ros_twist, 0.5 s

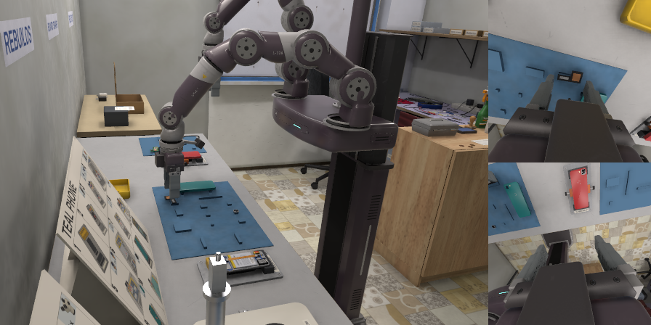R 345 -228 283, 0 0 -100, 0 -100 0, 94. L 527 44 42, 0 0 -100, 7 -100 0, 60. Base. Camera 690 1092 534, -32 -88 -35, -94 32 6

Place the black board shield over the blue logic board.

right_twist: {linear: {x: 0.000, y: 0.000, z: 0.000}, angular: {x: 0.00, y: 0.00, z: 0.00}}
right_gripper: {position: 0.094}
left_twist: {linear: {x: 0.000, y: 0.000, z: -0.038}, angular: {x: 0.00, y: 0.00, z: 0.00}}
left_gripper: {position: 0.060}
cmd_vel: {linear: {x: 0.000, y: 0.000}, angular: {z: 0.000}}
